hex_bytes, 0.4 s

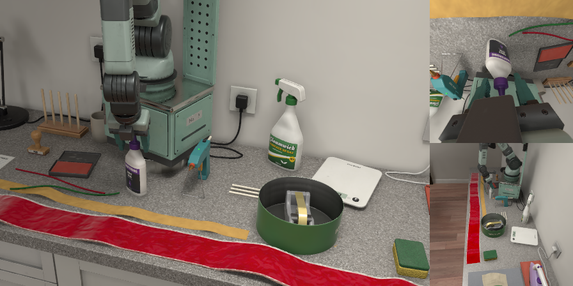R -184 627 1123, 3 91 42, -100 0 8, 54. Camera 774, 2 48 88, 100 -4 0

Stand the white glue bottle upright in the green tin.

800800807800800800BF2
